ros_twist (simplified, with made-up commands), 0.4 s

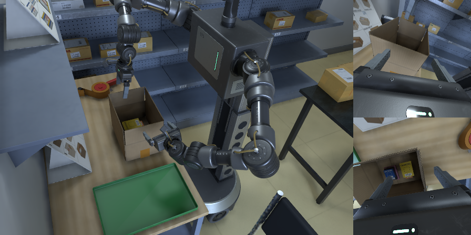R 506 -145 262, 17 -1 -99, -5 -100 0, 110. L 443 149 229, 4 -96 -27, -99 -7 9, 110. Base. Camera 807 938 1123, -36 -63 -68, -89 45 6

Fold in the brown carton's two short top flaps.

right_twist: {linear: {x: 0.000, y: 0.000, z: 0.000}, angular: {x: 0.00, y: 0.00, z: 0.00}}
right_gripper: {position: 0.110}
left_twist: {linear: {x: -0.022, y: 0.003, z: -0.047}, angular: {x: -0.17, y: -0.18, z: -0.20}}
left_gripper: {position: 0.110}
cmd_vel: {linear: {x: 0.000, y: 0.000}, angular: {z: 0.000}}
